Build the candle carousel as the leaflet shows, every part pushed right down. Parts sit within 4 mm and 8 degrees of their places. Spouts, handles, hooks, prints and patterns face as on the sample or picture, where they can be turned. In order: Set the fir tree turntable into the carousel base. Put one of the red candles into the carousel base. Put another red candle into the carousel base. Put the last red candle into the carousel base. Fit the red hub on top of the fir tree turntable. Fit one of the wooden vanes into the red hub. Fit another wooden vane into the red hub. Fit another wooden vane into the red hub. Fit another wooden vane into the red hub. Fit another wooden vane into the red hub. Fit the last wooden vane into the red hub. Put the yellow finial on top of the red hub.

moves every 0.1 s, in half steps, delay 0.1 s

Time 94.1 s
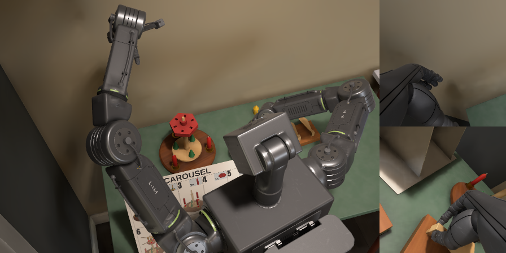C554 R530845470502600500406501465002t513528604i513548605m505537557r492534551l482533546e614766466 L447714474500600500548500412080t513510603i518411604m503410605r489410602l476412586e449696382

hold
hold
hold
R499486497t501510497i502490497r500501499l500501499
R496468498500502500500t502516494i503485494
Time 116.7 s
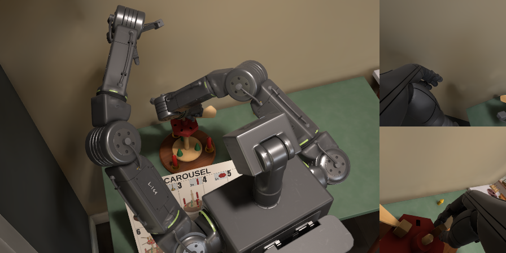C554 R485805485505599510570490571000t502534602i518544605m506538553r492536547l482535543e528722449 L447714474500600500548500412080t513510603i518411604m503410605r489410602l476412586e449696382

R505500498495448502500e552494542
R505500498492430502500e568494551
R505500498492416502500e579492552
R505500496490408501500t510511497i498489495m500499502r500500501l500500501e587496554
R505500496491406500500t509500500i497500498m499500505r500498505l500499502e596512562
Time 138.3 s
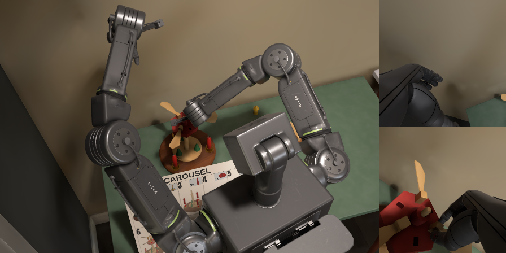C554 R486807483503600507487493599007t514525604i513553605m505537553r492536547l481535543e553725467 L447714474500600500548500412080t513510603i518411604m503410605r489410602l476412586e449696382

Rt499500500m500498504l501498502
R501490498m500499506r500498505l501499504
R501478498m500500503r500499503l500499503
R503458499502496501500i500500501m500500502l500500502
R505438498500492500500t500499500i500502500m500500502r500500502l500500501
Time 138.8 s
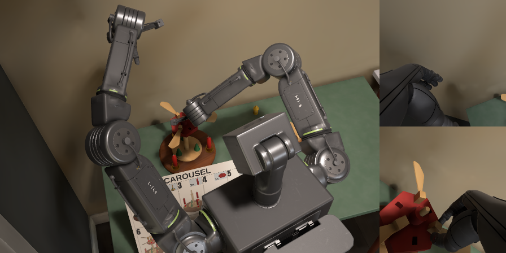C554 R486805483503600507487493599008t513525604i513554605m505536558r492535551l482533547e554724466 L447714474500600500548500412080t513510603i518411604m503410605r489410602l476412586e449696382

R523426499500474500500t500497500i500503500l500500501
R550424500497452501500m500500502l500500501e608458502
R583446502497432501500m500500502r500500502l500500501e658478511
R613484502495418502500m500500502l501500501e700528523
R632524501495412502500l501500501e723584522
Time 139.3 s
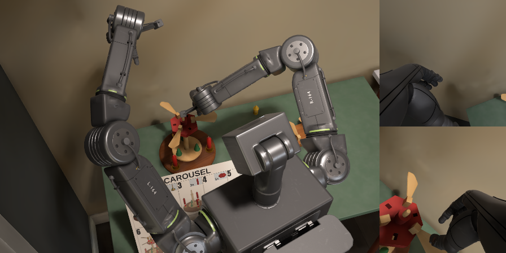C554 R494793484501600507462494592012t513522604i513557605m505536561r492534554l482533548e576719468 L447714474500600500548500412080t513510603i518411604m503410605r489410602l476412586e449696382

R643556501495410502500m500501501r500500501l500500501e733628507
R648578501496412500500r500499501l500500501e721644480
R650586500496412498500l500500501e701642450
R650592500496414498500e671626429
R649592502496414498500e637598420
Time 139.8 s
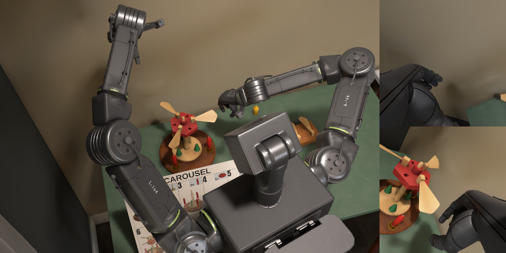C554 R522805484498600502416497555012t513522604i513557605m506537562r492534555l482533550e618744464 L447714474500600500548500412080t513510603i518411604m503410605r489410602l476412586e449696382

R648592504498416499500e607576422
R646592505498418499500e579556431
R644594504499420497500e553542445
R640596502499424497500
R630596500499430497500
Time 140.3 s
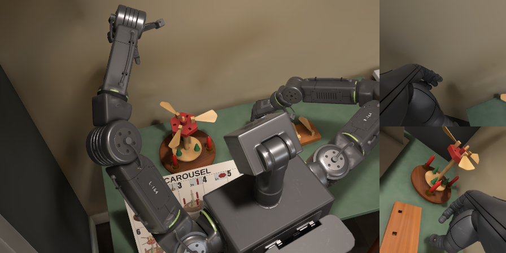C554 R551824485500600499400500503012t513522604i513557605m506537562r492534555l482533550e635756451 L447714474500600500548500412080t513510603i518411604m503410605r489410602l476412586e449696382

R615594499498440499500
R586582497499452497500
R557564497501466498500
R529542498501480498500
R513522498
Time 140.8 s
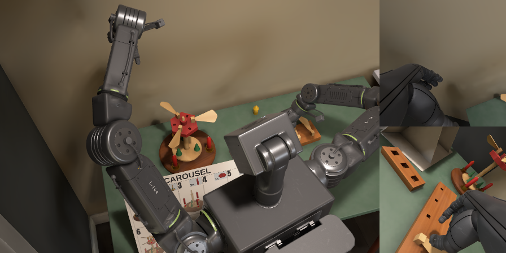C554 R570840485501600499405501469012t513522604i513557605m506537562r492534555l482533550e635759451 L447714474500600500548500412080t513510603i518411604m503410605r489410602l476412586e449696382

hold
hold
hold
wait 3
R496498498
hold
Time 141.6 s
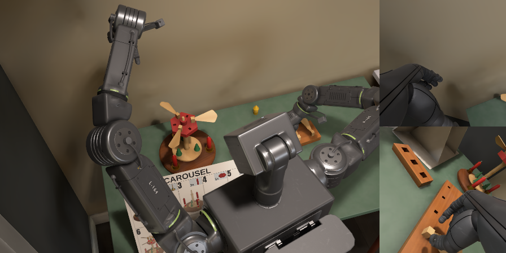C554 R571842485502600499406501466012t513522604i513557605m506537562r492534555l482533550e634759451 L447714474500600500548500412080t513510603i518411604m503410605r489410602l476412586e449696382

hold
hold
R499500497
R500512496500498500500
R498524495
R498536495501498498500
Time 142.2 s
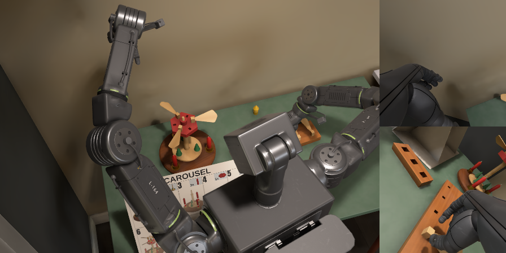C554 R570844485501600499406501466012t513522604i513557605m506537562r492534555l482533550e633759452 L447714474500600500548500412080t513510603i518411604m503410605r489410602l476412586e449696382

R499540497
R499530497
hold
hold
Rt500502500i500497500
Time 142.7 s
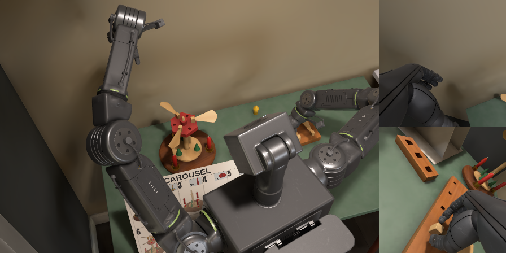C554 R570849485502600499406502465012t513522604i513557605m506537562r492534555l482533550e631761454 L447714474500600500548500412080t513510603i518411604m503410605r489410602l476412586e449696382

Rt499504500i500495500
Ri500494500
Rt500503500i501494500
Rt500503500i501494500
Rt500503500i500494500
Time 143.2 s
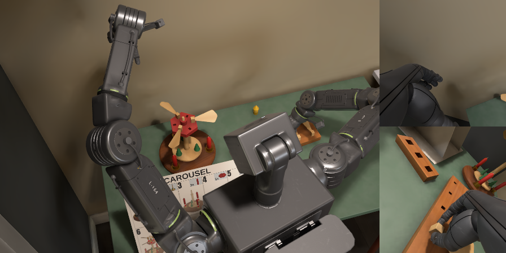C554 R570849485502600499406502465004t512526604i513550606m506537562r492534555l482533550e631761454 L447714474500600500548500412080t513510603i518411604m503410605r489410602l476412586e449696382

Rt500504500i500495500
Rt501502499i501495498
Rt501507498i502491496m500500498r500500498l500500498
Rm500500497
R499496497t500509498r500500497l501500498
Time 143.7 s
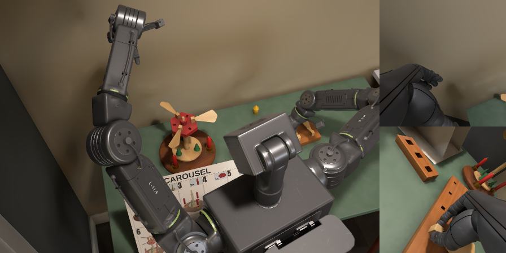C554 R570849485502600499406502465003t513527604i514547605m506537560r492534554l482533548e631761454 L447714474500600500548500412080t513510603i518411604m503410605r489410602l476412586e449696382

R499486497i501492498m500500497l501501498
R499474497r500500498
R499466497t501508498i501491497m500500497r500500498l500500498
R499464497
R501472498m500500497r500500498l500500498
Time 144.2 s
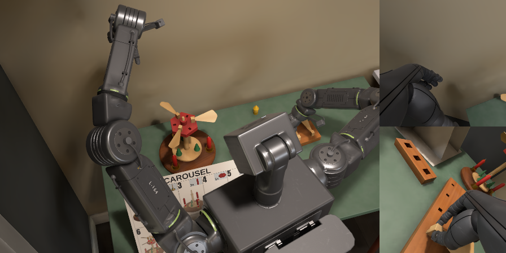C554 R570845485502600499406502465002t512527604i514547606m506537556r492533551l482534546e633760452 L447714474500600500548500412080t513510603i518411604m503410605r489410602l476412586e449696382

hold
hold
R499496497r500501499l500501499
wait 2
R496486500t502513496i502487495r499501499
R486470504500504500500t502518493i503482492
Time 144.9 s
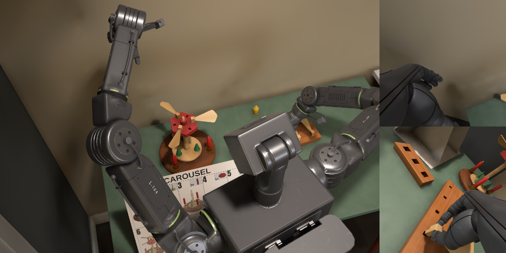C554 R570843485502600499406502465002t512527604i514547606m506537554r492534549l482535544e634759451 L447714474500600500548500412080t513510603i518411604m503410605r489410602l476412586e449696382

R464448517500508500500m500501499
R435430531500514500500t502518493i503481492r500501499l500500499
R404420550500518500500t503517494m500501499
R380416562502524501500
R364416565501528503500
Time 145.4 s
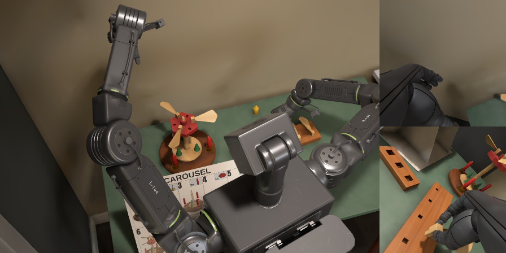C554 R560832491502600499404502472001t511529604i515547606m506538553r491536548l482535543e629757456 L447714474500600500548500412080t513510603i518411604m503410605r489410602l476412586e449696382

R354416562501530503500
R348416549501532503500e405466564
R344414535502534501500t505517494m500500499e402456558
R340414517504536502500e397442551
R340412501504536502500
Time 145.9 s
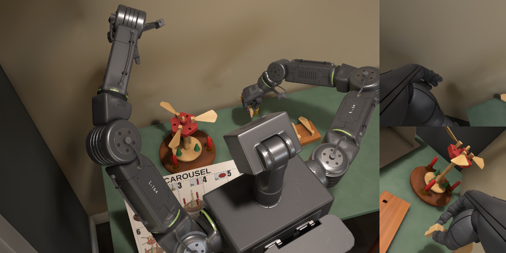C554 R532816502502600498400502493002t511528604i515547606m506538553r492536548l482535543e611750468 L447714474500600500548500412080t513510603i518411604m503410605r489410602l476412586e449695382

R340414483504536502500
R342414468504536502500
R343420453502534501500e379416513
R346426440501532503500e371414502
R356450437501532503500t505518494r500501499
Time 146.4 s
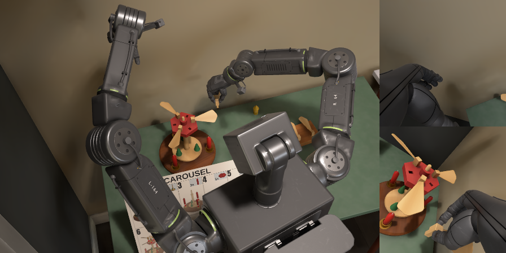C554 R501800498501600499401501516002t512528604i515547606m506538552r492536548l482535543e589735473 L447714474500600500548500412080t513510603i518411604m503410605r489410602l476412586e449696382

R373476440501528503500
R409504457502522501500
R445522472501516503500
R477524488e470508502
Re488512505
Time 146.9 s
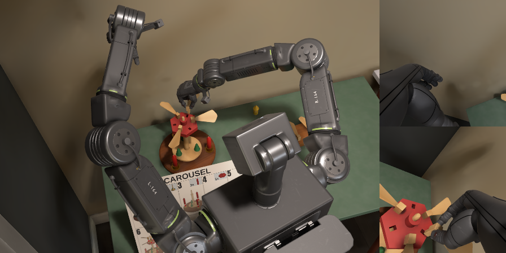C554 R480798489501600500405501532002t514528604i514547606m506538552r492537547l482535543e571728472 L447714474500600500548500412080t513510603i518411604m503410605r489410602l476412586e449696382

hold
hold
hold
hold
hold
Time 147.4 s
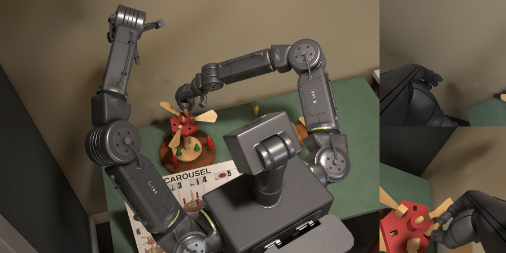C554 R480799489500600500406500533002t514528604i514547606m506538552r492537547l482535543e571729472 L447714474500600500548500412080t513510603i518411604m503410605r489410602l476412586e449695382

hold
hold
R504500497
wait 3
R500500500503500499500
R502502501506500501500
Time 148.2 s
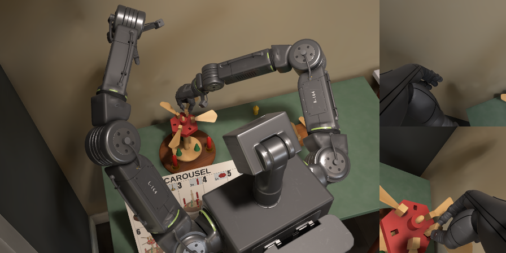C554 R480800489500600500406500533002t514528605i514547606m506538552r492537547l482535543e572729472 L447714474500600500548500412080t513510603i518411604m503410605r489410602l476412586e449695382

R501504503508502502500
R501506503507502504500e501510503
Re503518506
R500506500
R501506498
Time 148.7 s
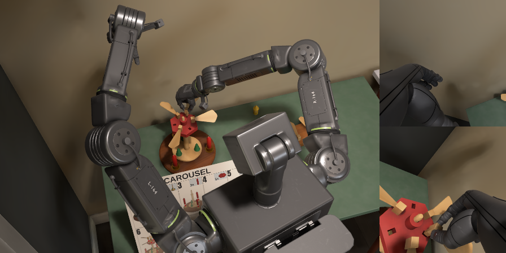C554 R480801490498600504406497534002t514528605i514547606m506538552r492537547l482535543e572730473 L447714474500600500548500412080t513510603i518411604m503410605r489410602l476412586e449695382

R501506498
R501508498
R501508498
R501510498
R502510496
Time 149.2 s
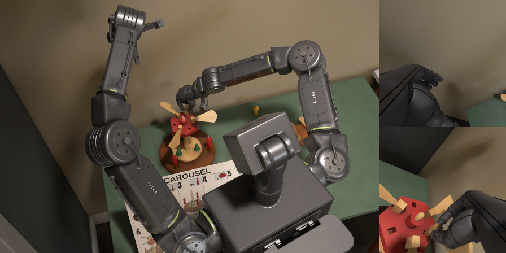C554 R480802490498600504406497534002t514528605i514547606m506538552r492537547l482535543e572731473 L447714474500600500548500412080t513510603i518411604m503410605r489410602l476412586e449695382

hold
Rt502518493
R501502498
hold
hold
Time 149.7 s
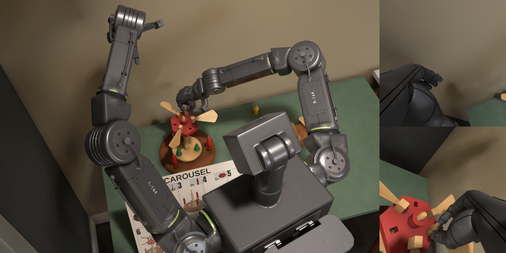C554 R480803490498600504406497534002t514528604i514547606m506538552r492537547l482535543e572732473 L447714474500600500548500412080t513510603i518411604m503410605r489410602l476412586e449695382

hold
R503502499503500504500t503526488i504473485m500500501
R504506500503500506500t504532483i506467479
R504512500503500506500
R503518499t505533482i507466478
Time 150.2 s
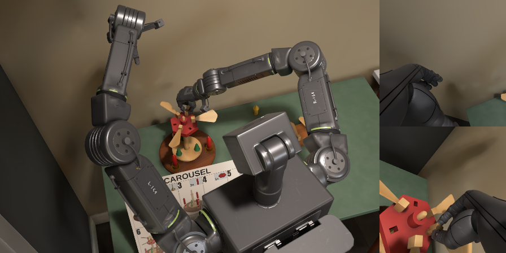C554 R480804490496600505406494534001t513529604i514547606m506538553r492537547l482535543e573732473 L447714474500600500548500412080t513510603i518411604m503410605r489410602l476412586e449695382

R503522499m500500499
R501522498
R501516498
R501510498
hold
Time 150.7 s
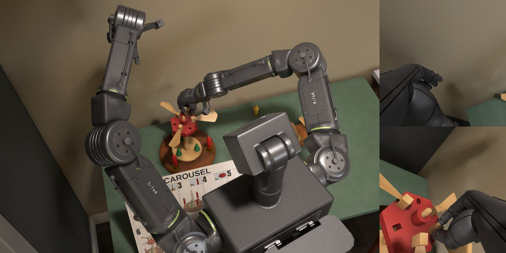C554 R480807490495600505406493534001t513530604i513547606m506538552r492537547l482535543e573734474 L447714474500600500548500412080t513510603i518411604m503410605r489410602l476412586e449695382

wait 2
R503504499t504528486i506469483
R503498499500500500500t504525488i506472485
R500498500500496500500t503523490i505474487
R497498501500490500500t503521491i505475488
R495500502500478500500t503520492i505476489
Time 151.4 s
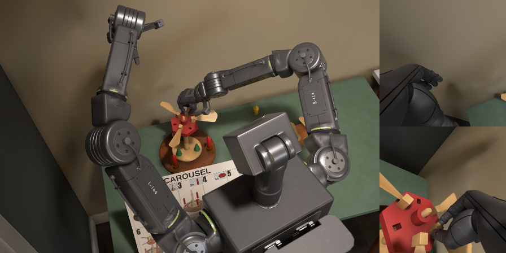C554 R480806490495600505405493532001t513529604i513548606m506538552r492537547l482535543e573734474 L447714474500600500548500412080t513510603i518411604m503410605r489410602l476412586e449696382

R492500502500466500500t503519493i505477490
R487500502500452500500i504478490
R483500502500444500500
R482500499499438502500t502519493i504479491
R481500497499436502500
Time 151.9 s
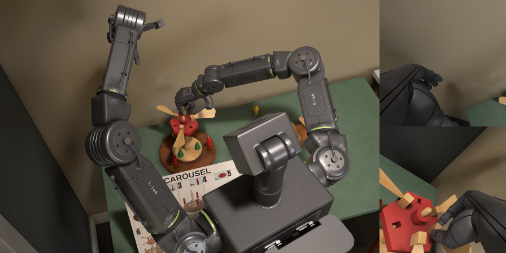C554 R477806491495600504400494503002t514528604i514547606m506538552r492537547l482535543e573742476 L447714474500600500548500412080t513510603i518411604m503410605r489410602l476412586e449695382

R482500495499434502500t501519493i503480491
R481500494499434502500
R482500492499434502500
R482502490499436502500e439542494
R483500489499440502500e435532489
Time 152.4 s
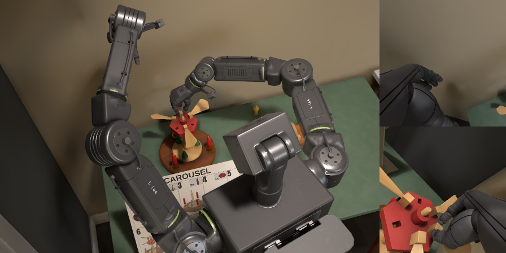C554 R474806490493600501408494461002t514528604i515547606m506538552r492537547l482535543e566755476 L447714474500600500548500412080t513510603i518411604m503410605r489410602l476412586e449696382

R486500488499446502500e439524487
R490500490499458502500e444518490
R493500492500470500500t501514496i502485494
R497500494500482500500t500505499i500495499
Rt500499500i499500500
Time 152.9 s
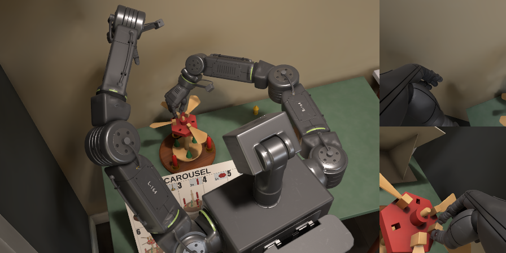C554 R471806489493600498423493437002t514528605i518548607m506538552r492537547l482535543e557757474 L447714474500600500548500412080t513510603i518411604m503410605r489410602l476412586e449695382

Rt500498500i498501500
Rt500498500i499501499
Rt500498499i499503499
Rt500496500i499511500m500499502r500499501l500500501
Ri498510498m500499505r500500503l501498502
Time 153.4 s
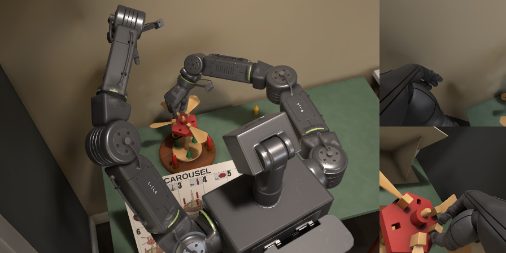C554 R471806489493600498424493436008t513524604i515550606m506538553r492536547l482535543e557758474 L447714474500600500548500412080t513510603i518411604m503410605r489410602l476412586e449696382

Rt499498500i498505499m500498506r500499504l500499503
Rt499502500m500499506r500497504
Ri499498500m500500502r500498505l500499505
Ri500498500m500500502
Rm500500502
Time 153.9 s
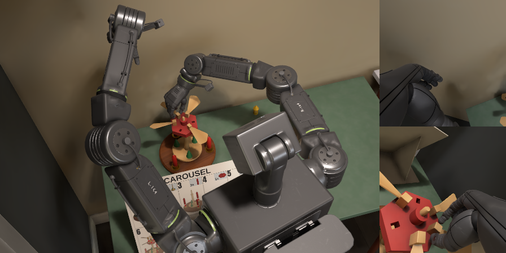C554 R471806489493600498424493436009t513524605i513555605m506536559r492534554l482532549e557758474 L447714474500600500548500412080t513510603i518411604m503410605r489410602l476412586e449695382

Rr500500502
Rm499500502
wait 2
R501486498m500501501
R502470496
R508450498500502500500
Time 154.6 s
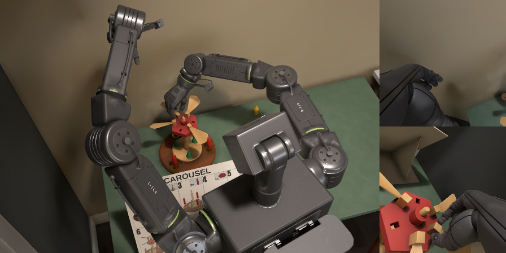C554 R471805489493600498424493436009t513524605i513554605m505537562r492534556l482532550e557757474 L447714474500600500548500412080t513510603i518411604m503410605r489410602l476412586e449695382

R522440498t500498500i500502500
R560450499501506498500
R603472499500510496500e608478516
R640502499500512496500e644486513
R659528501499514497500e657502504
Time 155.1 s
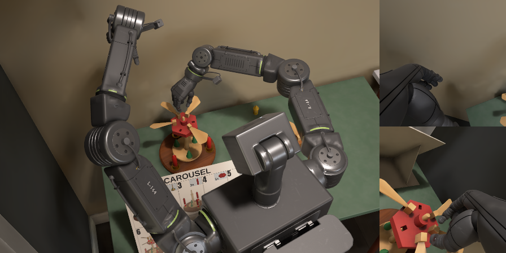C554 R484797489494600499421495439012t512522605i513556605m505537563r492534556l482532550e571752477 L447714474500600500548500412080t513510603i518411604m503410605r489410602l476412586e449696382

R667548498499514497500e660514492
R667558498498514495500e652520476
R666564497498514495500e645520468
R663566498498514495500
R663566498498514495500
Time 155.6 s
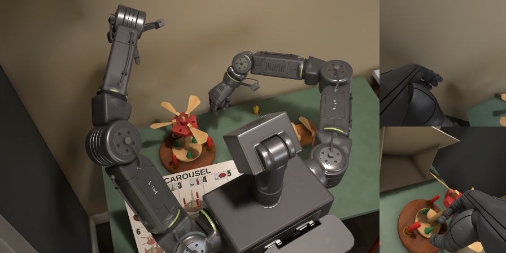C554 R516808490496600500415496447012t512522605i513556605m505537563r492534556l482532550e602755473 L447714474500600500548500412080t513510603i518411604m503410605r489410602l476412586e449696382

R666566497498514495500
R666566497498516495500
R665564499501516494500
R663564498501514494500
R663566498500514496500
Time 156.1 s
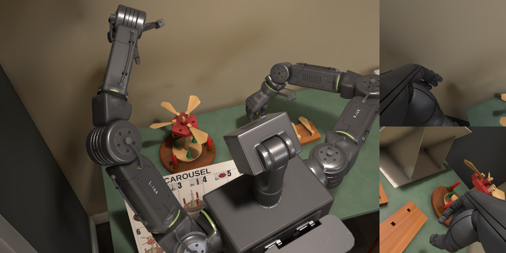C554 R548821490499600500410499456012t512522605i513556605m505537563r492534556l482532550e625759459 L447714474500600500548500412080t513510603i518411604m503410605r489410602l476412586e449696382

R660568499498512495500
R656570499498512495500
R642572498498510495500
R622572498500510496500
R588562498
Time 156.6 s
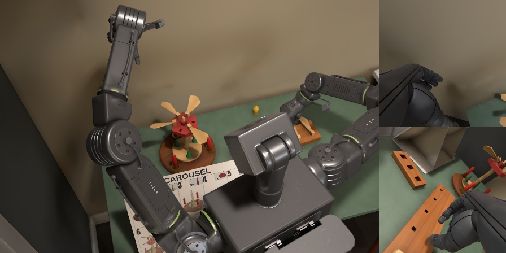C554 R577835490501600499407500464012t512522605i513556605m505537563r492534556l482532550e637760448 L447714474500600500548500412080t513510603i518411604m503410605r489410602l476412586e449696382

R554550498
R526530498501502498500
R510514499501502498500
hold
hold
